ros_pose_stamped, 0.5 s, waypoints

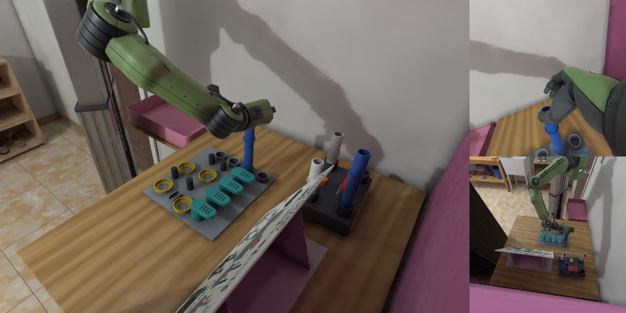R 391 -423 232, 9 77 -63, 98 5 19, 44, tips 15 17 124, 24 76 125, 6 77 125, -10 41 65. Base. Camera 170 -1147 662, 18 77 -61, 97 -22 0
pose: {position: {x: 0.3906, y: -0.4230, z: 0.2324}, orientation: {x: -0.594, y: -0.681, z: -0.351, w: 0.244}}
gripper: {position: 0.0442}
thumb: {thumb_x: 0.0154, thumb_y: 0.0172, thumb_z: 0.1240}
index: {index_x: 0.0241, index_y: 0.0762, index_z: 0.1251}
middle: {middle_x: 0.0062, middle_y: 0.0766, middle_z: 0.1255}
ring: {ring_x: -0.0100, ring_y: 0.0407, ring_z: 0.0654}
base: {forward: 0.0000, left: 0.0000, turn_left: 0.000}

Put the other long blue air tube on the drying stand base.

pose: {position: {x: 0.3853, y: -0.4212, z: 0.1621}, orientation: {x: -0.685, y: -0.588, z: -0.381, w: 0.198}}
thumb: {thumb_x: 0.0153, thumb_y: 0.0173, thumb_z: 0.1240}
middle: {middle_x: 0.0061, middle_y: 0.0767, middle_z: 0.1254}
ring: {ring_x: -0.0100, ring_y: 0.0406, ring_z: 0.0652}
